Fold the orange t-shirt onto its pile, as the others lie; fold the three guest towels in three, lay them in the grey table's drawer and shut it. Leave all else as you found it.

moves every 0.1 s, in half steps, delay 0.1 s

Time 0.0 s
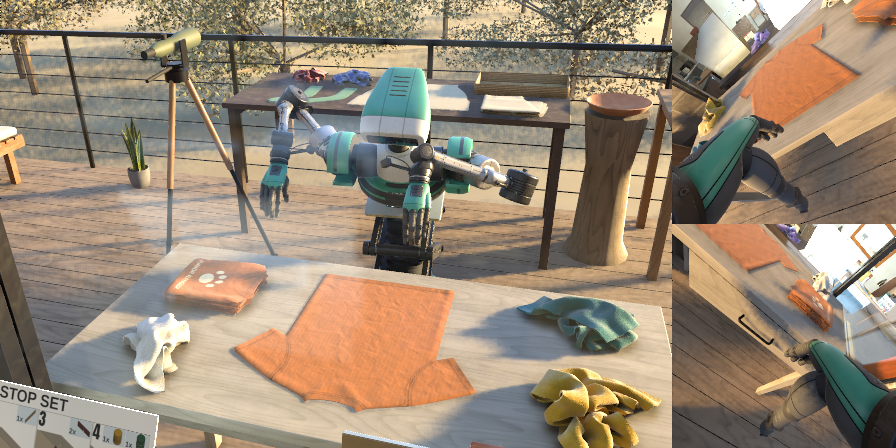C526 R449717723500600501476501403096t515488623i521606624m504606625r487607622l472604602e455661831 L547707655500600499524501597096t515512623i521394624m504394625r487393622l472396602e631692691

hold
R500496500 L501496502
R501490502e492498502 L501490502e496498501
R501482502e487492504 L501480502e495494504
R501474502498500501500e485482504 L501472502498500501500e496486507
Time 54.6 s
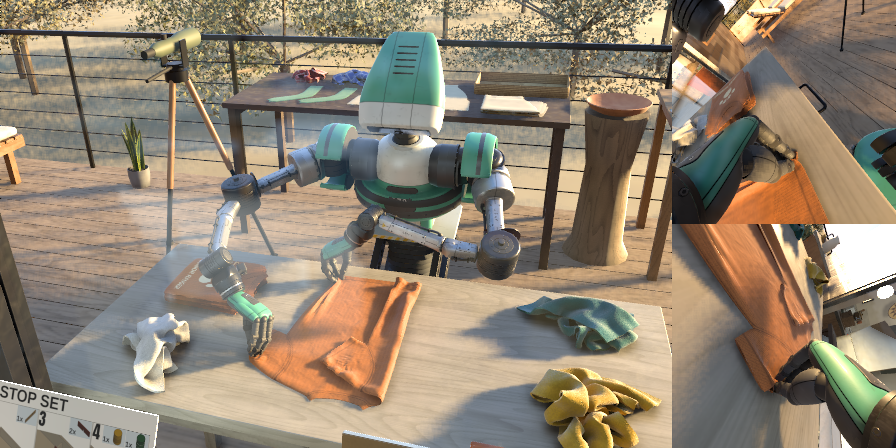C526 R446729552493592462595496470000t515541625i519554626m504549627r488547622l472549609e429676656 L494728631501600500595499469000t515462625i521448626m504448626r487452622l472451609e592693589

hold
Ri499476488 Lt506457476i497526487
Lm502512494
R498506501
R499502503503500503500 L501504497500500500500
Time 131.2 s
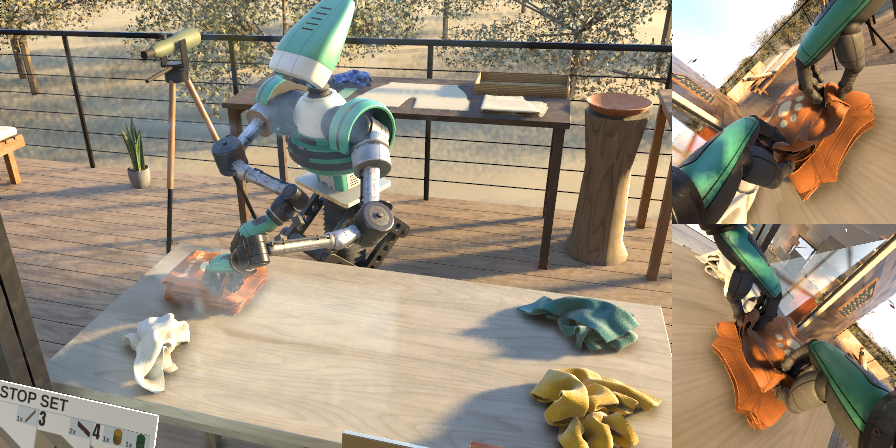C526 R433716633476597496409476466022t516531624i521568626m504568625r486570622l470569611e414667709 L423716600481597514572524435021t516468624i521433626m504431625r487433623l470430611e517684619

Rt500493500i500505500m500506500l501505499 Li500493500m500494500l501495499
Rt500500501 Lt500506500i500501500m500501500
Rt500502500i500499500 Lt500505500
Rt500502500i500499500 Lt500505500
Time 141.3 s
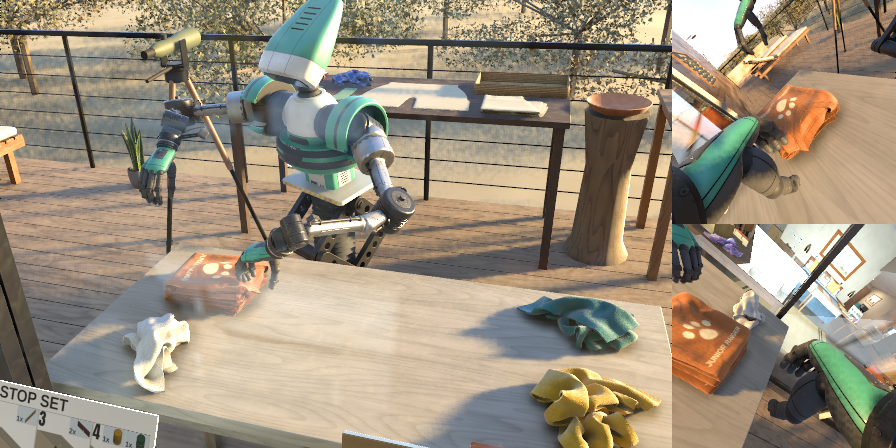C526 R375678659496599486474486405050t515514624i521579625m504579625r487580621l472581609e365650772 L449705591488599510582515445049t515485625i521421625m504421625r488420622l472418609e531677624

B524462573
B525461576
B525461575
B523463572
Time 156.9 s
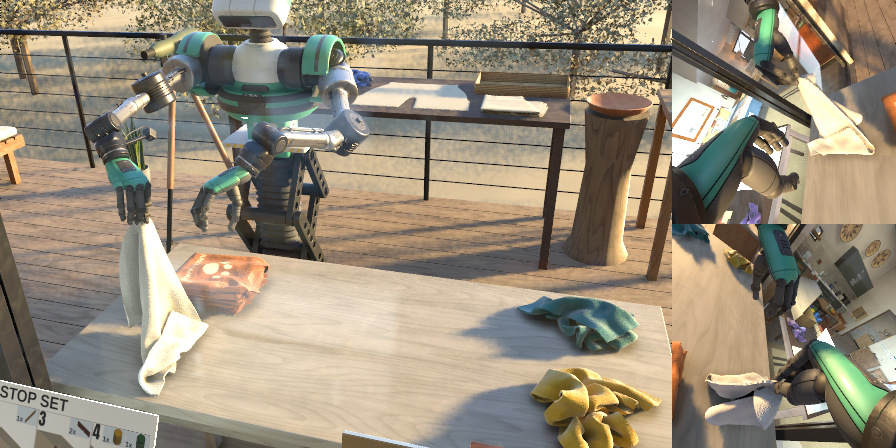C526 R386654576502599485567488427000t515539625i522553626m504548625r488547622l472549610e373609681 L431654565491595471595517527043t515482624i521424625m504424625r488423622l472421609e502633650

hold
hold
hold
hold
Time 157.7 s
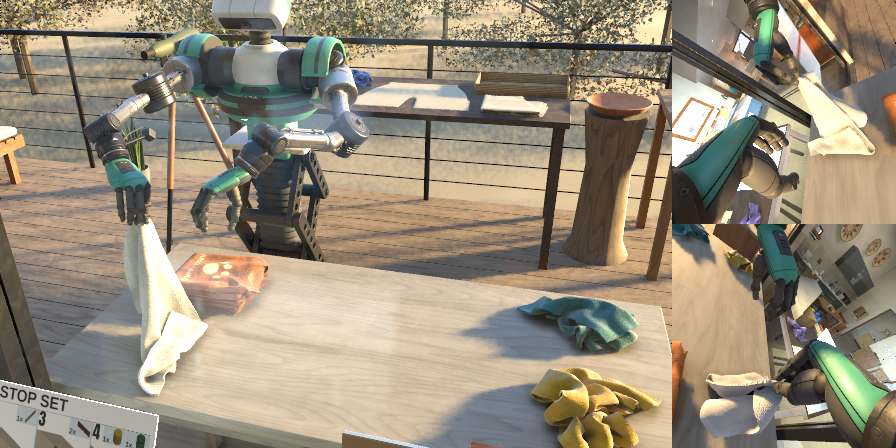C526 R386654575502599485567488427000t515539625i522553626m504548625r488547622l472549610e373609681 L430654564491595471595517527043t515482624i521424625m504424625r488423622l472421609e502633650

L501498502
hold
hold
hold
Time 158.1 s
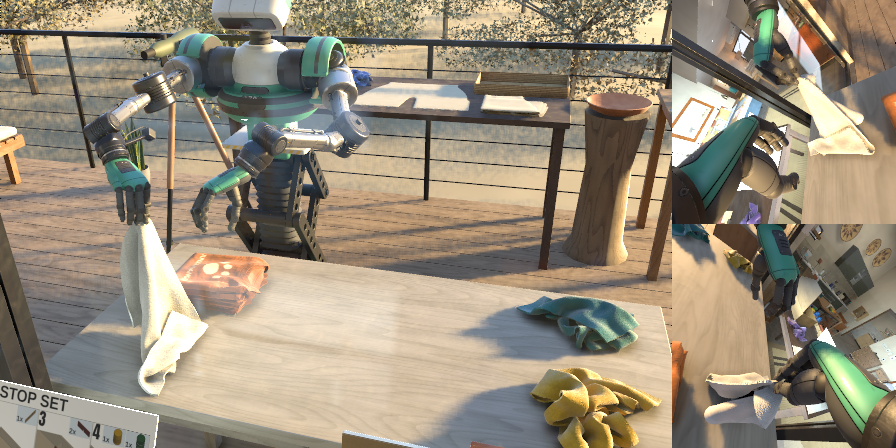C526 R386654575502599485567488427000t515539625i522553626m504548625r488547622l472549610e374609681 L431654565491595471595517527043t515482624i521424625m504424625r488423622l472421609e503633650

B500503500
B500509500
B499516500
B499522500
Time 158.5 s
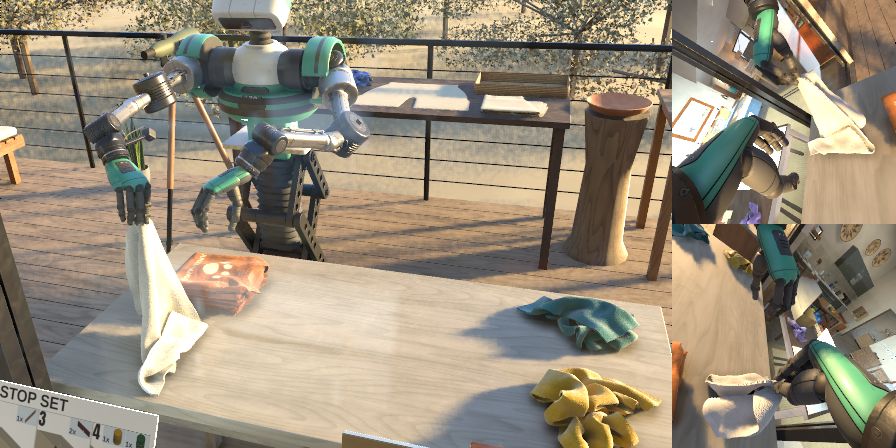C526 R386654575502599485567488427000t515539625i522553626m504548625r488547622l472549610e375609680 L431654564491595471595517527043t515482624i521424625m504424625r488423622l472421609e504633649

B499528500
B499535500
B498540500
B498544499
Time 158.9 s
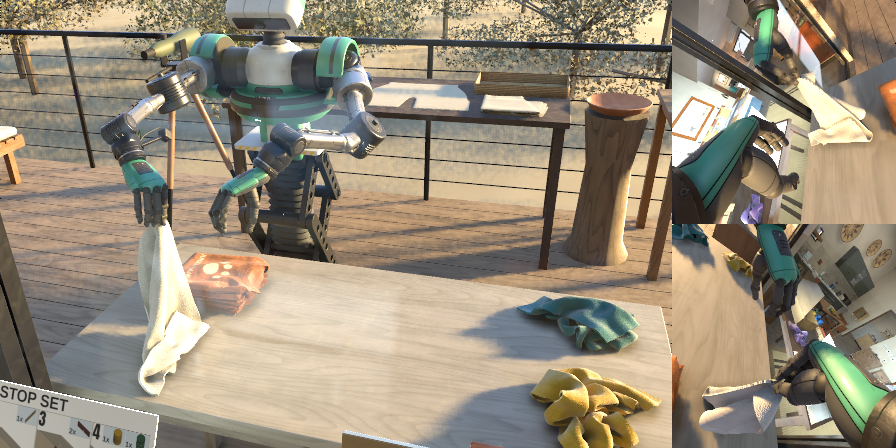C526 R398654572502599485567488427000t515539625i522553626m504548625r488547622l472549610e386609677 L443654561491595471595517527043t515482624i521424625m504424625r488423622l472421609e515633646

B498548499
R503498501 B498553500
B498556500
B498557499
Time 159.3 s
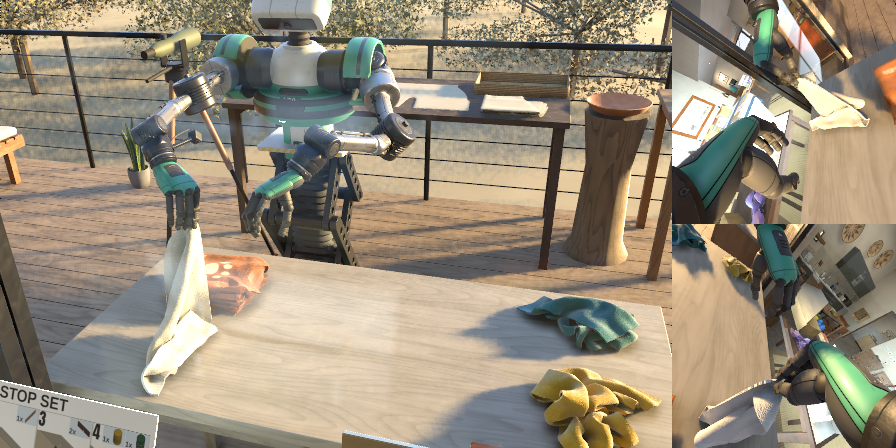C526 R421654565502599485567488427000t515539625i522553626m504548625r488547622l472549610e412609670 L465654555491595471595517526043t515482624i521424625m504424625r488423622l472421609e541633639

B498558499
B498559500
B498560500
B498559500
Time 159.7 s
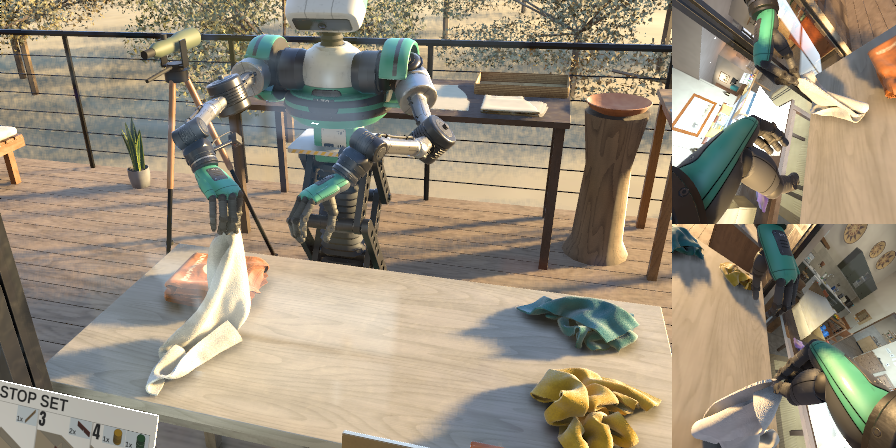C526 R442654559502599485567488427000t515539625i522553626m504548625r488547622l472549610e430609665 L486654548491595471595517526043t515482624i521424625m504424625r488423622l472421609e559633633

B498556499
B498554499
B498551500
B499547500
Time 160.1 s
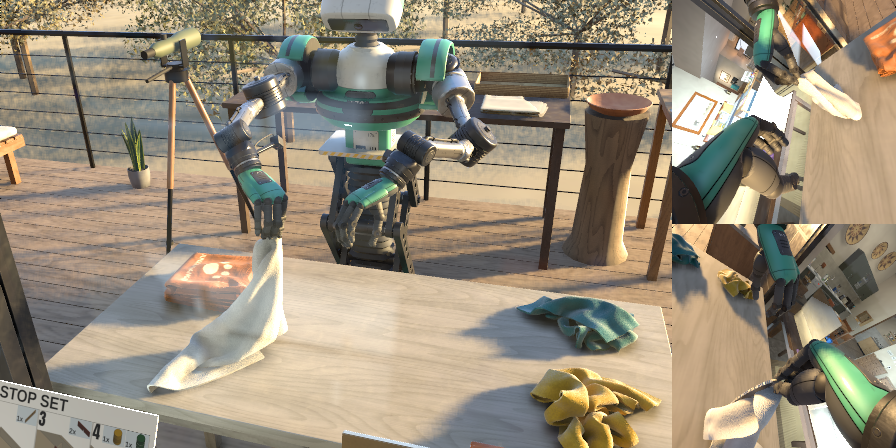C526 R468654551501599485567488427000t515539625i522553626m504548625r488547622l472549610e458609656 L513654540490595471595517526043t515482624i521424625m504424625r488423622l472421609e587633625

B499542500
B499537500
B499531500
B499525499
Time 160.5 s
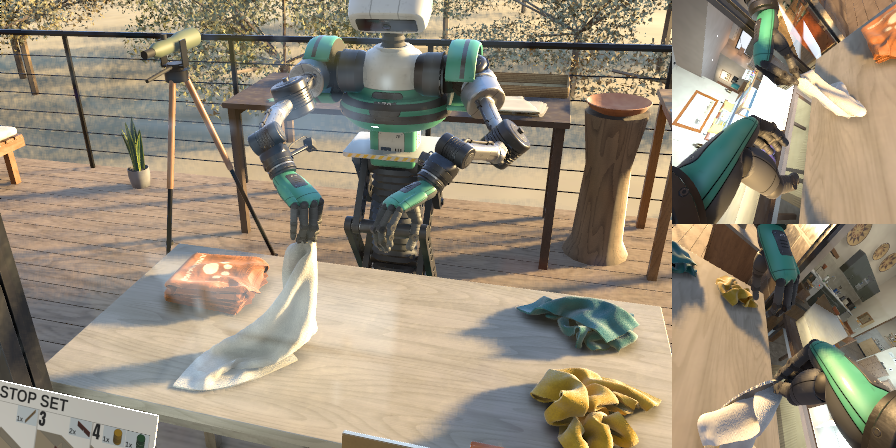C526 R483654547501599485567488427000t515539625i522553626m504548625r488547622l472549610e471609653 L528654536490595471595518526043t515482624i521424625m504424625r488423622l472421609e600633621

B499519500
B499513500
hold
hold
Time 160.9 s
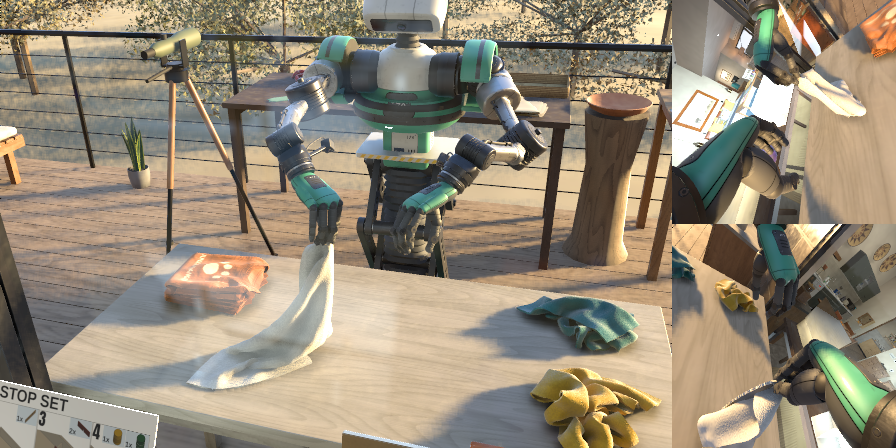C526 R492654544501599485567488427000t515539625i522553626m504548625r488547622l472549610e479609650 L536654533490595471595518526043t515482624i521424625m504424625r488423622l472421609e608633618

hold
hold
hold
hold
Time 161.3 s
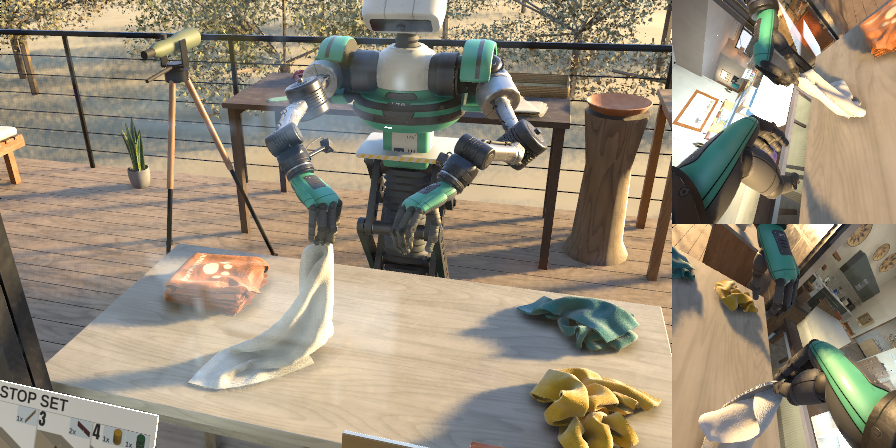C526 R491654545502599485567488427000t515539625i522553626m504548625r488547622l472549610e479609650 L535654534491595471595517526043t515482624i521424625m504424625r488423622l472421609e608633618

hold
hold
hold
hold
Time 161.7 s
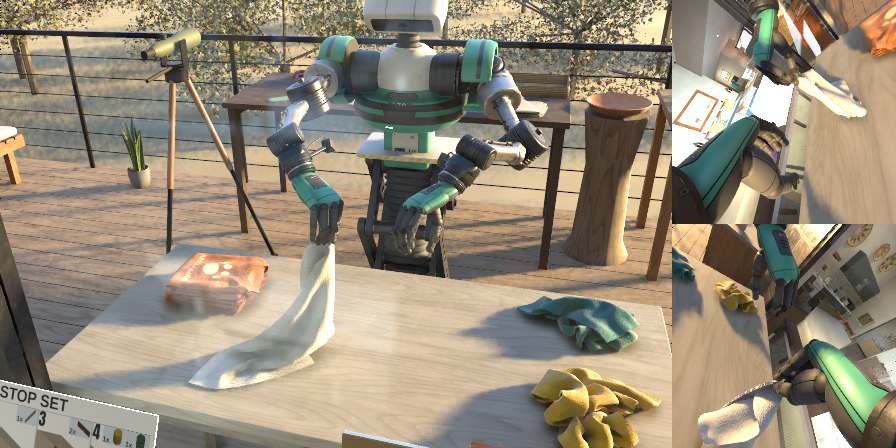C526 R491654544501599485567488427000t515539625i522553626m504548625r488547622l472549610e479609650 L536654533491595471595517526043t515482624i521424625m504424625r488423622l472421609e608633618

hold
hold
hold
hold
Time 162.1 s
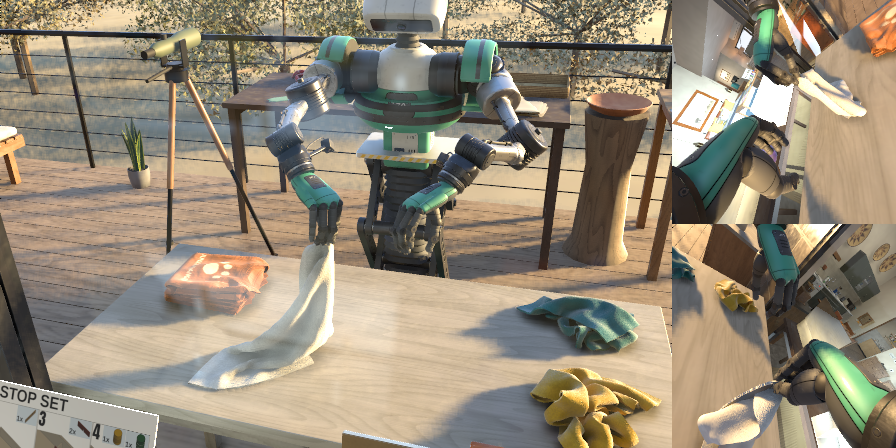C526 R491654544502599485567488427000t515539625i522553626m504548625r488547622l472549610e479609650 L536654533491595471595517526043t515482624i521424625m504424625r488423622l472421609e608633618

hold
hold
hold
hold
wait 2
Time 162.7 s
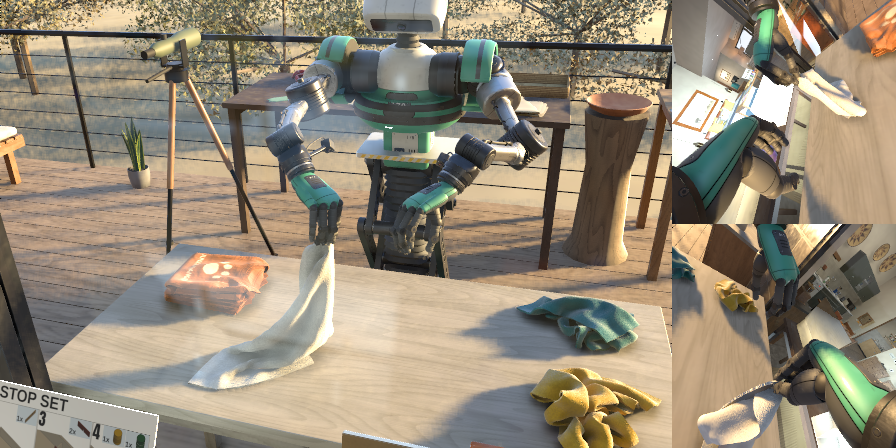C526 R491654544502599485567488427000t515539625i522553626m504548625r488547622l472549610e479609650 L536654534491595471595517526043t515482624i521424625m504424625r488423622l472421609e608633618

hold
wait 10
R501492502 L502502506498502501500
R501484504498498501500 L504504511496504499500
R499476504496498501500 L506506517494504500500
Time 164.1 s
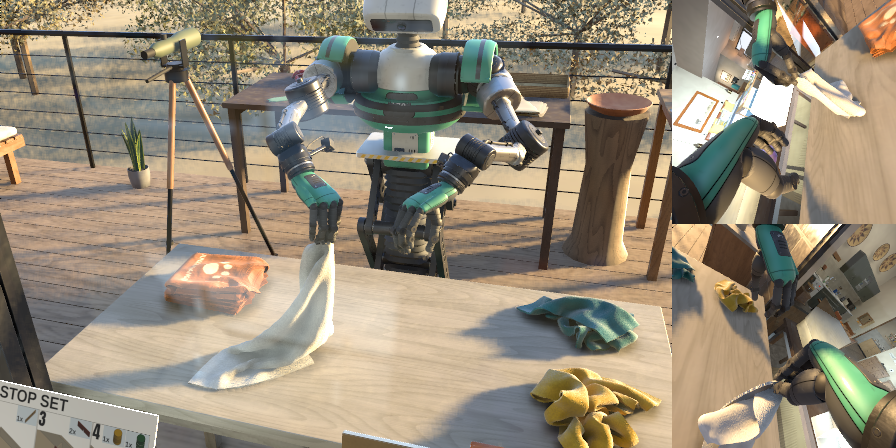C526 R491652545501599485567488427000t515539625i522553626m504548625r488547622l472549610e477609651 L536654534490595470595518524043t515482624i521424625m504424625r488423622l472421609e610634619

R498470507494496502500 L506508523491506499500
R501460508493496504500 L508512531489508499500
R501452510493496504500 L510514537487510500500
R500444513491494503500 L510518541485514499500
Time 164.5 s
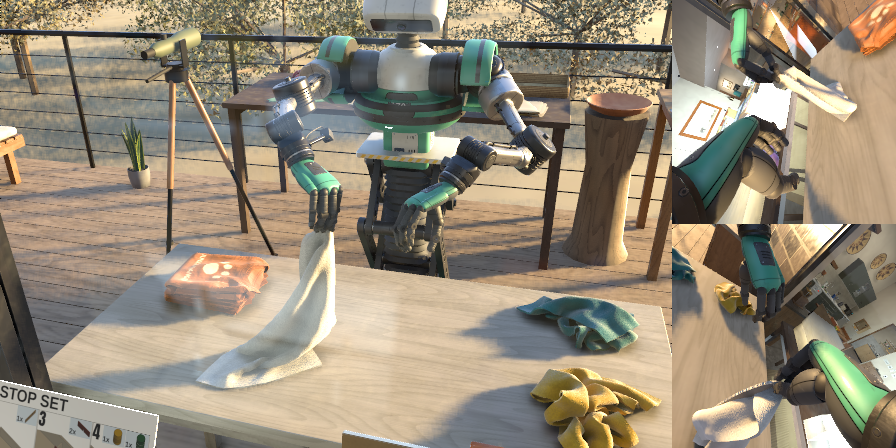C526 R491646546500598481569486429000t515539625i522553626m504548625r488547622l472549610e471609653 L537656539489593464596519519043t515482624i521424625m504424625r488423622l472421609e614638621

R501438515491494503500 L511520545484516497500
R501436516489494504500 L510522547483514499500
R501436516489492506500 L510522547483514499500
R499436517489492506500e473474515 L510524547482514498500
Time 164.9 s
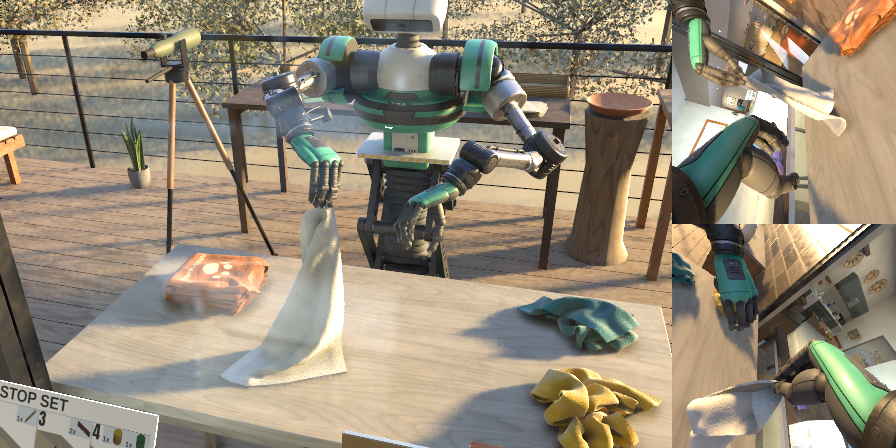C526 R491633548497596473573483433000t515539625i522553626m504547625r488547622l472549610e463606656 L539660548486587453598519507043t515482624i521424625m504424625r488423622l472421609e624643627

R502434518491494503500 L509524546482514498500
R500438519491494503500 L507524546485512499500
R500438519491494505500 L505522547485510499500
R500438519489492506500 L503522546485508499500
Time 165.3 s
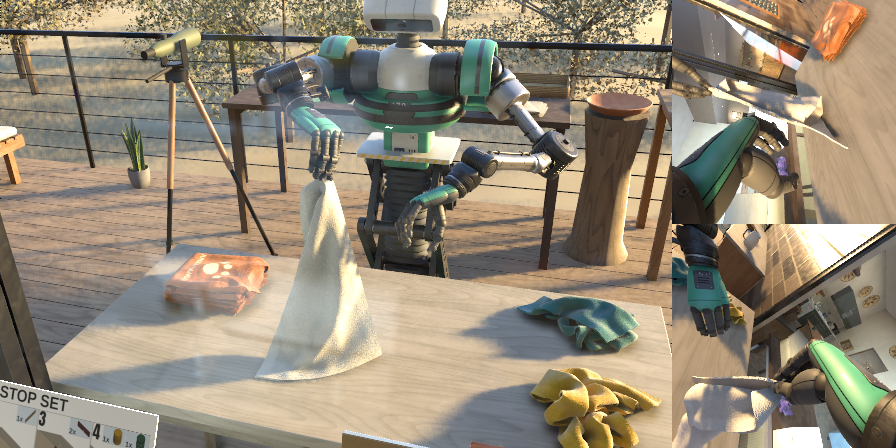C526 R491619552496594466576481438000t516539625i522553626m504547625r488547622l472549610e457601659 L541665558483581444598518495043t515482624i521424625m504424625r488423622l472421609e633646634

R502436518487492506500 L500524544485506501500
R501442521490494508500 L498524545487506500500
R501444521490494508500 L498522543487506500500
R500448519489494506500 L496518539487506500500
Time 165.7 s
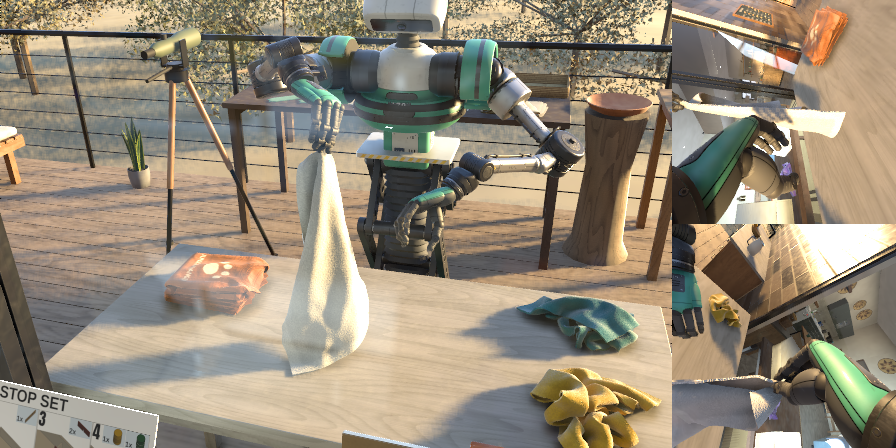C526 R491605556492590457581480445000t516539625i522553626m504546624r488547622l472549610e453596663 L541671568480574436598516488043t515482624i521424625m504424625r488423622l472421609e641649642

R502452518491494505500e489478512 L493518536489504499500
R501458516491494505500 L494518532491504499500
R501462516493494504500 L494516527491504499500
R501466515493496504500 L496514525492502501500
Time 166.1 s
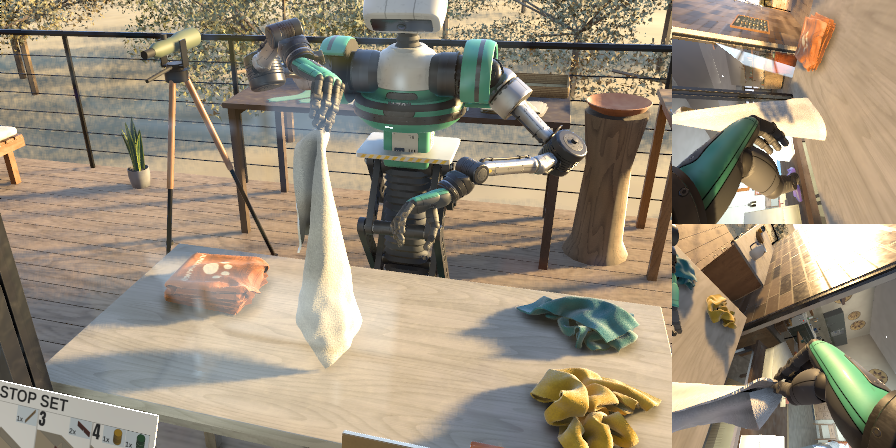C526 R491595559491587451584480449000t516539625i522553626m504546624r488547622l472549610e451593665 L539674575478569431598514483043t515482624i521424625m504424625r488423622l472421609e644650646

R502470512495496504500 L495512523492502501500
R501476510495498504500 L496510518494502500500
R501478510495498504500 L495508516496502499500
R499482509 L496506512496502499500
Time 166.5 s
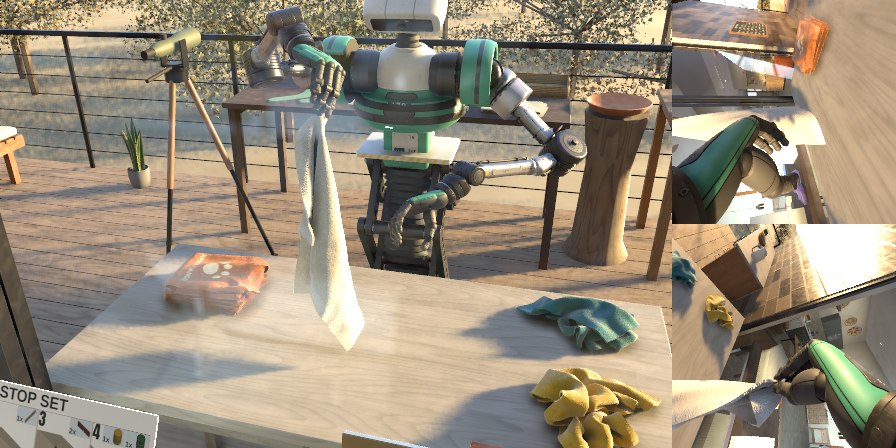C526 R491590562490584447585480452000t516539625i522553626m504546624r488547622l472549610e450591666 L538676579477565428597514481043t515482624i521424625m504424625r488423622l472421609e645652649

R500486506498498501500 L497504509
hold
hold
L500500500
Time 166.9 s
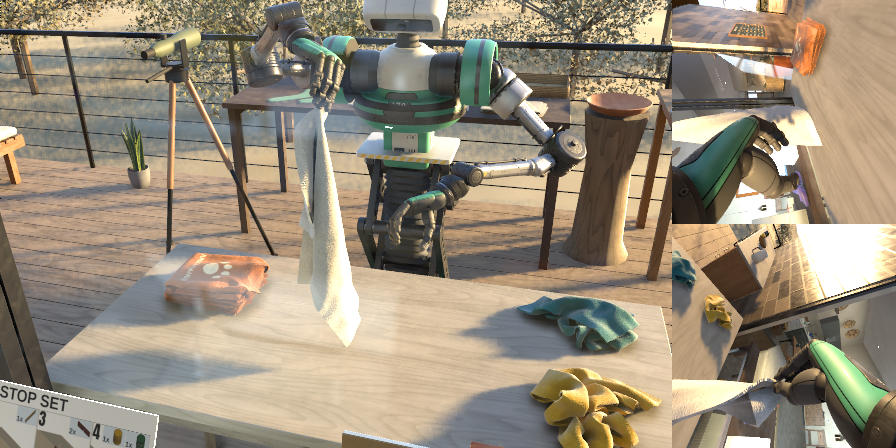C526 R491588562490584446586480453000t516539625i522553626m504546624r488547622l472549610e450590667 L538677580477564427597513480043t515482624i521424625m504424625r488423622l472421609e645652650

hold
hold
hold
hold
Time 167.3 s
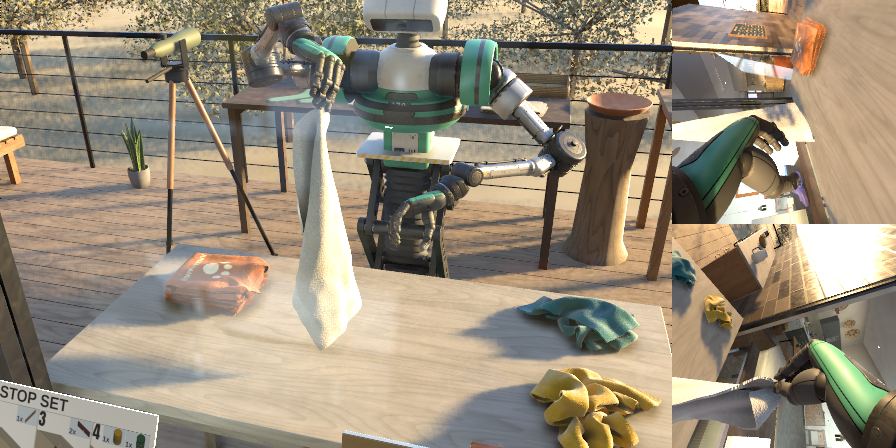C526 R491588562490584446586480453000t516539625i522553626m504546624r488547622l472549610e450590667 L538677580477564427597513481043t515482624i521424625m504424625r488423622l472421609e645652650

hold
hold
hold
hold
